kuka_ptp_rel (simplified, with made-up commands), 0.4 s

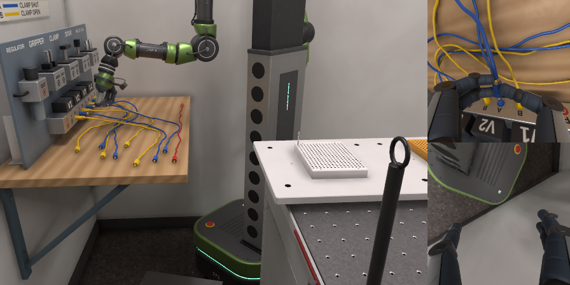R joints 1 -30 44 -22 -29 -10, 5 -217 624, 37 16 -92, 78 48 40, 126, tips 0 -75 146, 12 74 147, -12 74 147. L joints 60 -6 104 -18 -75 -112, 291 563 951, 33 -6 -94, -49 84 -23, 5, tips 0 9 125, 12 -13 131, -12 -12 131. Torso joints 799. Base. Camera -998 1221 1346, 67 -65 -37, -70 -71 -1

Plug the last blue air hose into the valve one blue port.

R: PTP_REL {A1 -0.06, A2 0.02, A3 -0.03, A4 0.04, A5 0.00, A6 0.02}
L: PTP_REL {A1 5.02, A2 9.37, A3 -15.64, A4 0.06, A5 5.31, A6 0.66}
L: GRIP(0.0)
